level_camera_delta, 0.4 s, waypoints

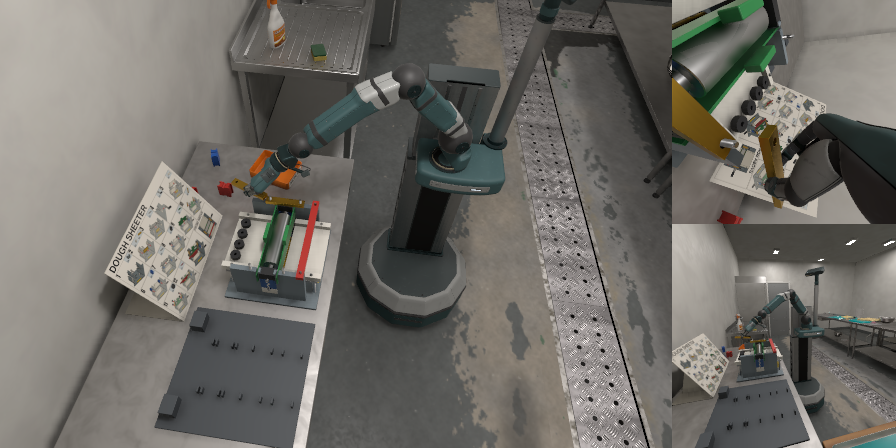R -257 1084 939, -60 72 35, -50 0 -86, 10, tips 16 29 124, 16 62 126, 6 45 63. Base. Camera 1305, 2 80 59, 100 -2 0

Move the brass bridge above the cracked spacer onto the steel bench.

R467530614501519500490t501515495i502484495m500500500
